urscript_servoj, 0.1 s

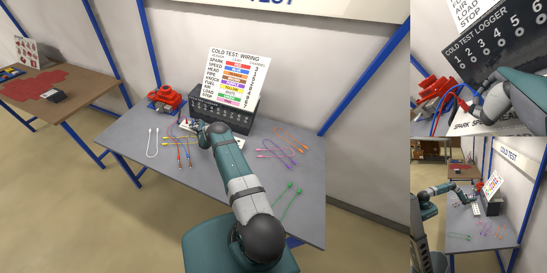R joints 0 83 69 -51 80, 833 32 63, 77 59 -25, 61 -79 2, 2, tips 19 35 106, 18 57 108, 7 45 63. Torso joints 747. Base. Head -15 49. Camera 15 153 856, 64 -17 -75, -26 -97 0
servoj([0.0044, 1.4472, 1.2007, -0.8833, 1.4003])
rq_move(251)
set_thumb([0.019, 0.035, 0.106])
set_index([0.018, 0.057, 0.108])
set_middle([0.007, 0.045, 0.063])
set_torso([0.747])
set_base([0.000, 0.000, 0.0000])
set_head([-0.2591, 0.8538])

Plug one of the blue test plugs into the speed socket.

servoj([0.0033, 1.4622, 1.1930, -0.8827, 1.4017])
rq_move(254)
set_thumb([0.020, 0.050, 0.098])
set_index([0.022, 0.040, 0.096])
set_base([0.000, 0.000, 0.0001])
set_head([-0.2598, 0.8549])
